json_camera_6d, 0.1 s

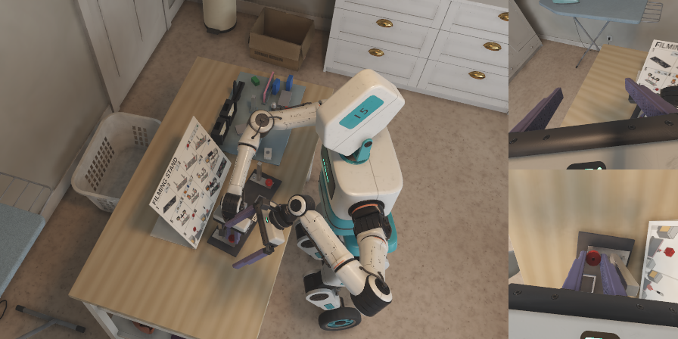R -82 257 1904, -2 56 83, -88 -40 25, 29. L -61 226 1525, -75 48 45, -19 -81 55, 128. Base. Camera 1780, 2 -56 -83
{"right": {"position": [-0.082, 0.257, 1.904], "rotation": [-0.475, 0.724, -0.501, -0.880, -0.404, 0.250], "gripper": 0.029}, "left": {"position": [-0.061, 0.226, 1.525], "rotation": [-0.633, -0.325, -0.703, -0.193, -0.813, 0.549], "gripper": 0.128}, "base": [0.000, 0.000, 0.000]}

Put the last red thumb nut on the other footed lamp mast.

{"right": {"position": [-0.082, 0.256, 1.907], "rotation": [-0.483, 0.724, -0.493, -0.876, -0.408, 0.258], "gripper": 0.000}, "left": {"position": [-0.061, 0.226, 1.525], "rotation": [-0.633, -0.325, -0.703, -0.193, -0.813, 0.550], "gripper": 0.128}, "base": [0.000, 0.000, 0.000]}
